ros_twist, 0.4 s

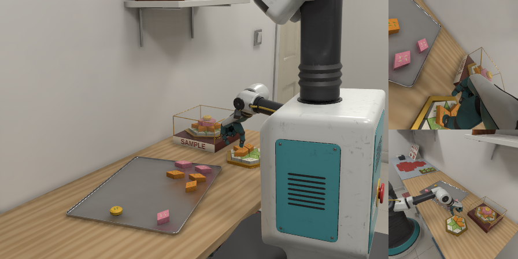R 441 -693 73, -6 -19 -98, 99 -14 -4, 28, tips 15 17 124, 15 77 125, 6 44 74, -10 41 65, -22 40 58. Base. Camera -116 653 610, 45 -84 -32, -88 -47 -2

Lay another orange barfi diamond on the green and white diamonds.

twist: {linear: {x: 0.058, y: 0.231, z: -0.004}, angular: {x: 0.11, y: 0.06, z: -0.22}}
gripper: {position: 0.028}
thumb: {thumb_x: 0.000, thumb_y: 0.000, thumb_z: 0.000}
index: {index_x: 0.000, index_y: 0.000, index_z: 0.000}
middle: {middle_x: 0.000, middle_y: 0.000, middle_z: 0.000}
ring: {ring_x: 0.000, ring_y: 0.000, ring_z: 0.000}
little: {little_x: -0.001, little_y: -0.002, little_z: 0.002}
cmd_vel: {linear: {x: 0.000, y: 0.000}, angular: {z: 0.000}}
